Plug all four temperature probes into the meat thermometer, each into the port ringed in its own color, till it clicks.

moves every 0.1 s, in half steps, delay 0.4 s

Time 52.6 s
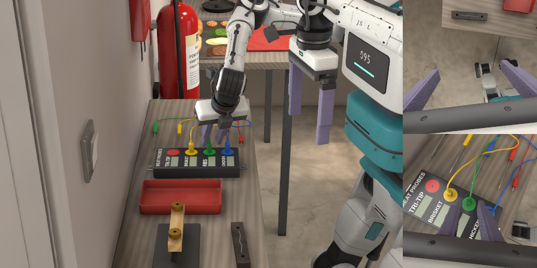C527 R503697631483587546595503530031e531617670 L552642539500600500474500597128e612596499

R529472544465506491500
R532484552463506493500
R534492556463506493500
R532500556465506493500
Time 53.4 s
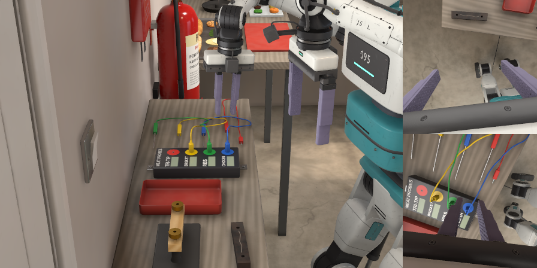C527 R514683646494600493598507519031e544617722 L552642539500600500474500597128e612596499

R519540539465506493500
R516542531465506493500
R512544523463506493500
R509542515463506493500
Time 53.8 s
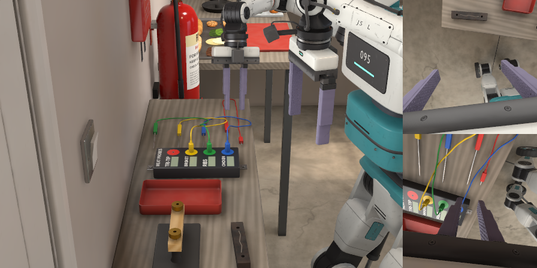C527 R521687658498594465599506512031e564629743 L552642539500600500474500597128e612596499

R505538510465506493500
R502532506471504494500
R500528504480504498500
R500516502490502499500
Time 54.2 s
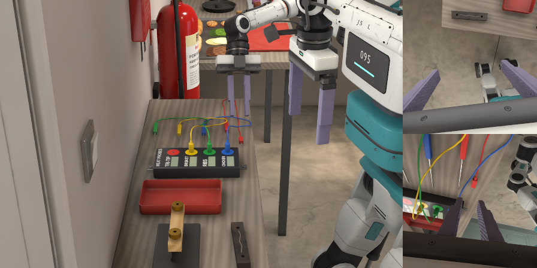C527 R524696665501581441600503506031e582637752 L552642539500600500474500597128e612596499

hold
R500500500500500500500
hold
R500502500500500500485
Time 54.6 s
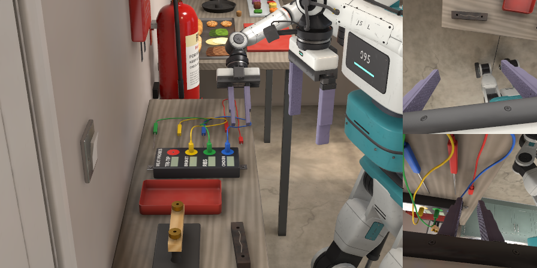C527 R525704666501565424600500502031e587638753 L552642539500600500474500597128e612596499

R501510490
R502520478
R502522478
R501518486
R499516492
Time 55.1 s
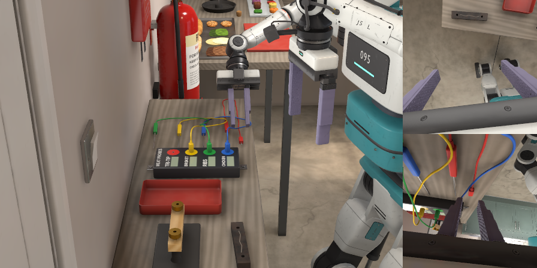C527 R525704667501564423600500502031e587638753 L552642539500600500474500597128e612596499

R500514494
R500514494
R500514494500500500484
R500512496
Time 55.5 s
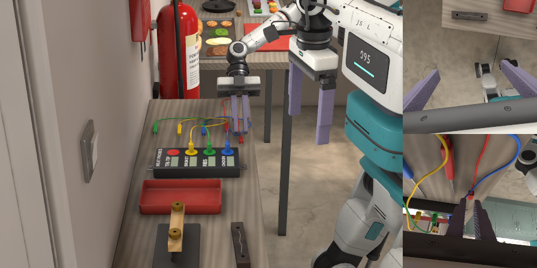C527 R525708663501564423600500502016e583638752 L552642539500600500474500597128e612596499

hold
hold
hold
hold
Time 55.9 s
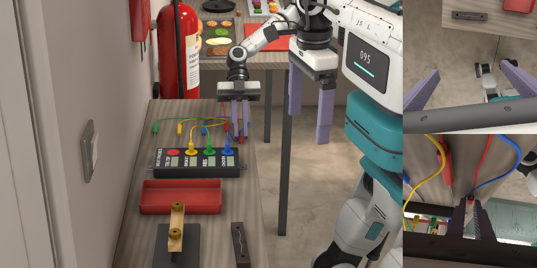C527 R525712661501564423600500502016e581638751 L552642539500600500474500597128e612596499

hold
R502488500510498501500
R500470498518496503500
R496456494526496504500
R491450493533494506500
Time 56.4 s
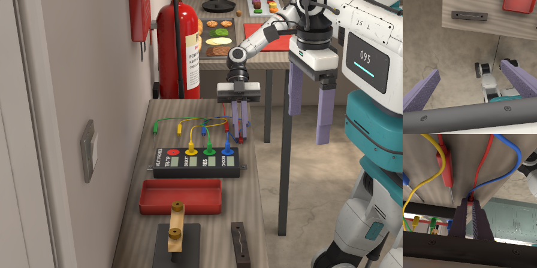C527 R525712661501564423600500502011e581638751 L552642539500600500474500597128e612596499

R483444489537494507500
R477442486537494507500
R471440482537496507500e425462460
R462442477537496505500e411446445
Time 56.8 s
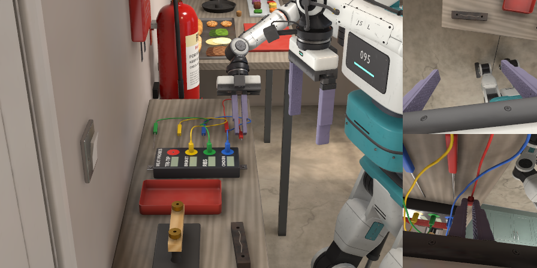C527 R525707661502573432600502504011e581637751 L552642539500600500474500597128e612596499

R452448472537494507500
R445454468537494507500
R439462465537494507500
R435470461537494507500
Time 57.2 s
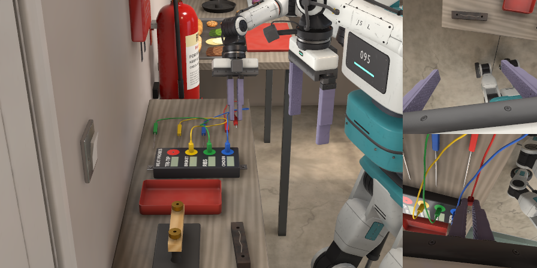C527 R520694658500589455599505509011e568632746 L552642539500600500474500597128e612596499

R432480457537494507500
R430490457535494507500e444460378
R433502459535494507500
R435512461537494509500
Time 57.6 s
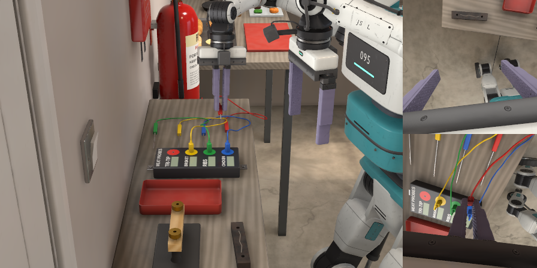C527 R510684652497598479599506515011e548619728 L552642539500600500474500597128e612596499

R439524465537494509500
R445530468537492509500
R456538473537492507500
R464544477537492507500
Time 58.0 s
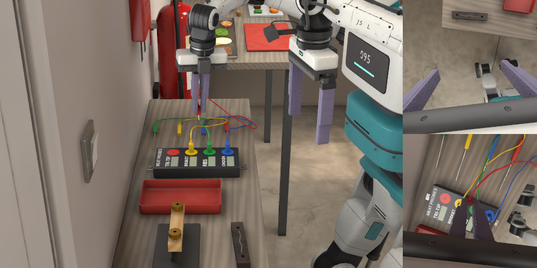C527 R493681642493599509598505521011e535611701 L552642539500600500474500597128e612596499

R475548482537492509500
R483546489535494507500
R492540495527494506500
R496530496518496505500
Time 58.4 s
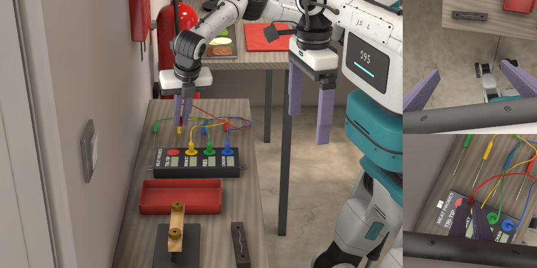C527 R481686635487592537596503527011e531615672 L552642539500600500474500597128e612596499

R498516498510498503500
R500506500
hold
hold
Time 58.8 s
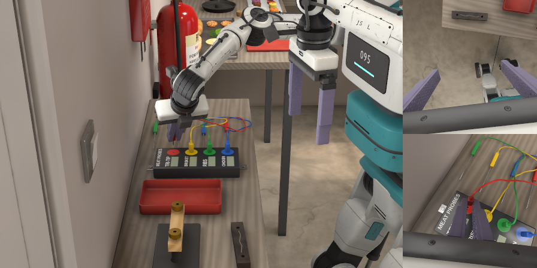C527 R477696631480579558595500532011e533625653 L552642539500600500474500597128e612596499

R502508500
R502514498
R500516500e502504494
R500516500
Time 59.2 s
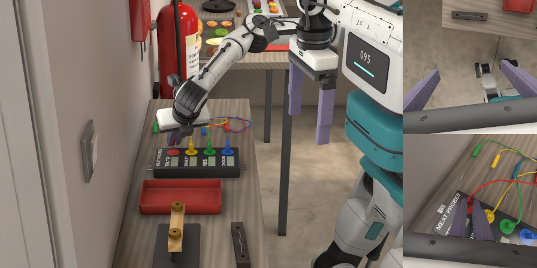C527 R477698631479576561595500532011e533628650 L552642539500600500474500597128e612596499

R500518498
R500524500
R500532500
R500536502
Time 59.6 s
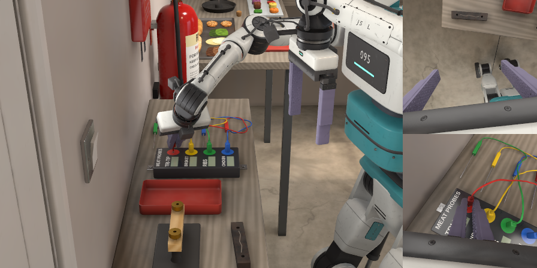C527 R477700631479576561595500532011e533628649 L552642539500600500474500597128e612596499

R500536502
hold
R500516502
R500504502
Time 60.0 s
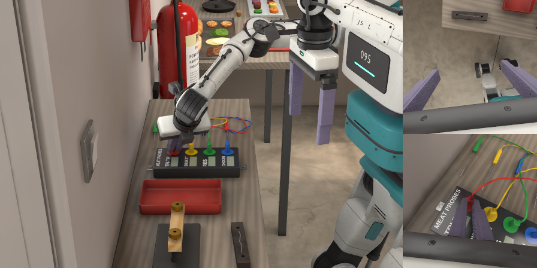C527 R477703631479576561595501532011e534631648 L552642539500600500474500597128e612596499

R500500502
R500498502
hold
hold
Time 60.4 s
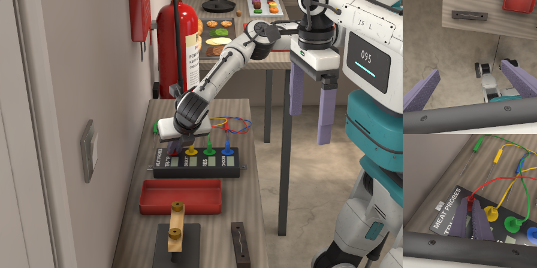C527 R477704631478575562595501532011e534632648 L552642539500600500474500597128e612596499

hold
R502498500500500500520
hold
hold
hold
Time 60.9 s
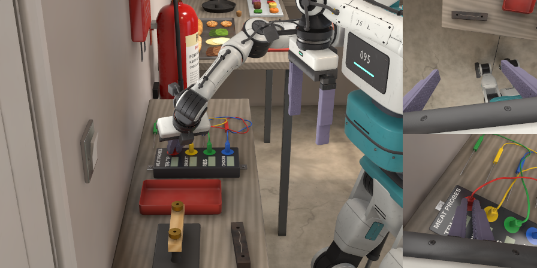C527 R477704631479577561595500533011e533631649 L552642539500600500474500597128e612596499

hold
R500498500
R500492498
R502478494
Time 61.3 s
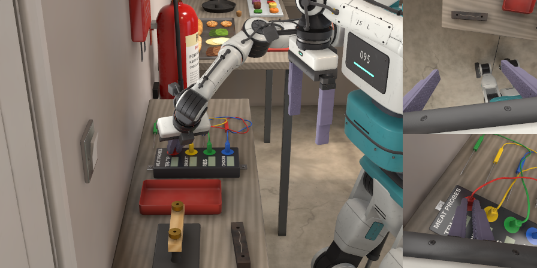C527 R477704631479577561595500533017e533631649 L552642539500600500474500597128e612596499

R503458490
R505438486
R507428483e511460487
R505422486e513458485
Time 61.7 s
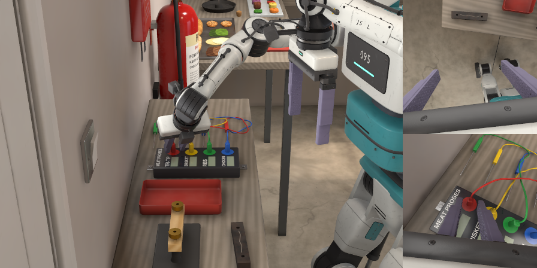C527 R477702631479577561595500533031e533630649 L552642539500600500474500597128e612596499

R505422488502500500540
R505432490500500500540
R503444492500500500540
R502454496500500500540
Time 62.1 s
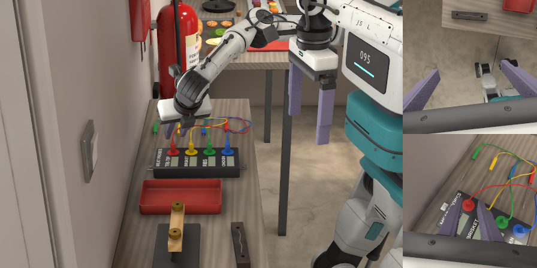C527 R479688628479577561595500533031e535623648 L552642539500600500474500597128e612596499

R500470496500500500540
R500486498500500500540
R500498500502500500524
hold
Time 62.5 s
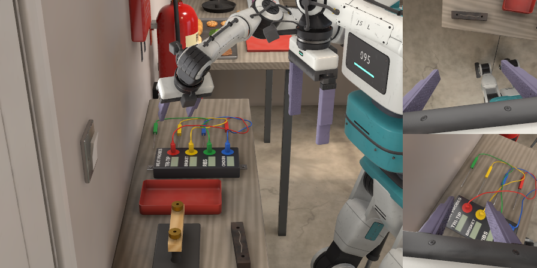C527 R479674626479577560594500533073e537617646 L552642539500600500474500597128e612597499

hold
hold
hold
hold
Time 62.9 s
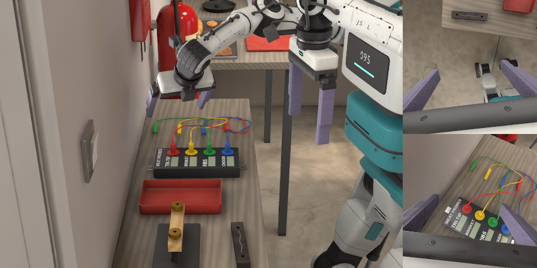C527 R479671625479576561594500533128e538615645 L552642539500600500474500597128e612597499

hold
hold
hold
hold
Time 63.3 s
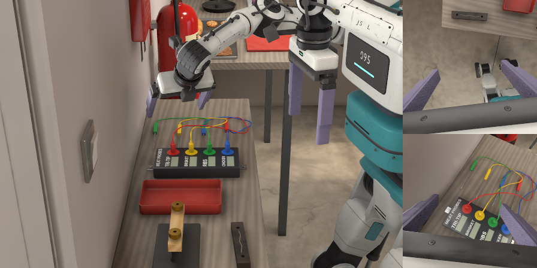C527 R479671625479576561594500533128e538616645 L552642539500600500474500597128e612597499

hold
hold
hold
hold
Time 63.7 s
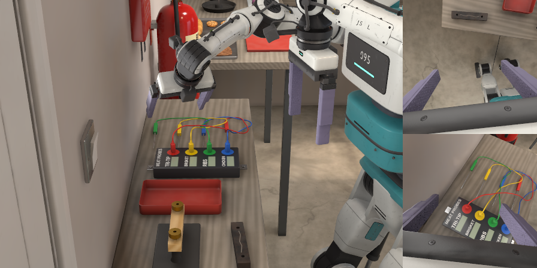C527 R479671625479576561594500533128e538616645 L552642539500600500474500597128e612597499

done
